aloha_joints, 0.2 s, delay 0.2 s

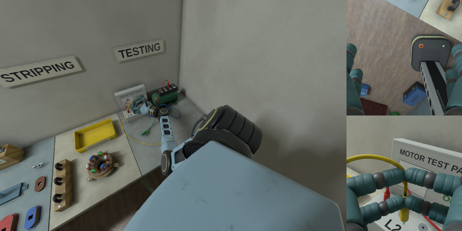R joints 19 -13 51 82 75 -54 -18, 608 -383 157, 99 11 5, 11 -98 16, 0, tips 19 -6 108, 19 8 109, -19 8 107, -19 -6 108. L joints 95 64 -86 101 -86 98 -52, 474 309 291, 0 0 -100, 0 -100 0, 112, tips 19 66 131, 19 -66 131, -19 -66 131, -19 66 131. Torso joints 786. Base. Head -57 49. Camera 96 -64 663, 36 -55 -76, -84 -55 0
[1.665, 1.115, -1.509, 1.763, -1.501, 1.705, -0.916, 1.00, 0.019, 0.066, 0.131, 0.019, -0.066, 0.131, -0.019, -0.066, 0.131, -0.019, 0.066, 0.131, 0.325, -0.220, 0.898, 1.428, 1.313, -0.940, -0.320, 0.00, 0.019, -0.006, 0.108, 0.019, 0.008, 0.109, -0.019, 0.008, 0.107, -0.019, -0.006, 0.108, 0.786, 0.000, 0.000, 0.000, -0.992, 0.858]

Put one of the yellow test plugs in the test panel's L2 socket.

[1.665, 1.115, -1.509, 1.764, -1.501, 1.705, -0.916, 1.00, 0.019, 0.066, 0.131, 0.019, -0.066, 0.131, -0.019, -0.066, 0.131, -0.019, 0.066, 0.131, 0.421, -0.237, 0.902, 1.304, 1.261, -0.746, -0.228, 0.00, 0.019, 0.002, 0.102, 0.019, -0.005, 0.098, -0.019, -0.004, 0.098, -0.019, 0.005, 0.098, 0.786, 0.000, 0.000, 0.000, -0.991, 0.858]
